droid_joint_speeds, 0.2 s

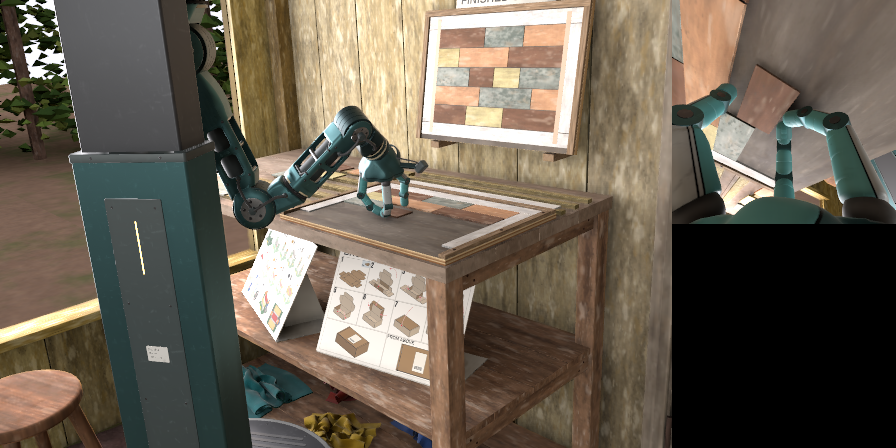R joints 76 13 121 37 -96 157, 269 -338 22, 22 6 -97, -83 54 -15, 40, tips 0 -68 153, 7 4 145, -7 4 145. Torso joints 575. Base. Camera -1157 -704 452, 91 31 -29, 30 -95 -8

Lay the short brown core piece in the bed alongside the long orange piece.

[-0.02, -0.16, 0.20, -0.07, 0.16, -0.15, 0.84, 0.000, 0.011, 0.000, -0.020, -0.009, -0.009, 0.000, 0.000, 0.000, 0.000, 0.000, 0.000, 0.00]
